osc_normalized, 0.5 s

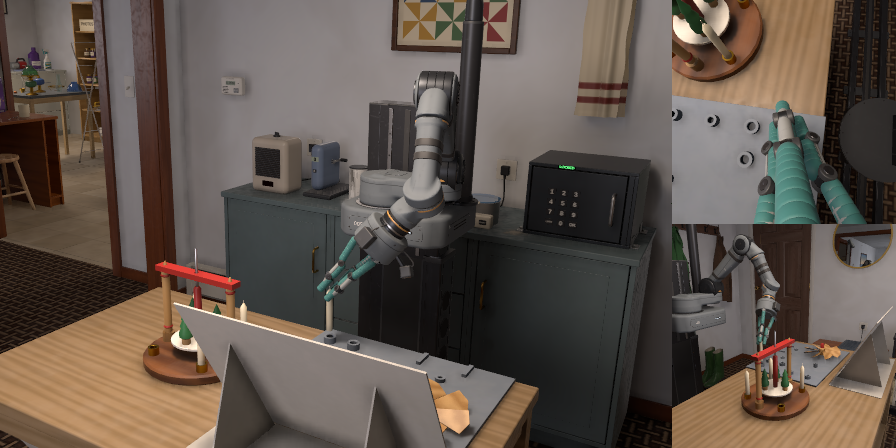R 457 67 129, 23 -61 -75, -68 -66 33, 16. Base. Camera 1651 778 675, -83 -48 -27, -51 86 2

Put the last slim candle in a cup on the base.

[0.351, -0.276, 0.508, -0.001, -0.001, -0.084, 0.90, 0.000, 0.000, 0.000]
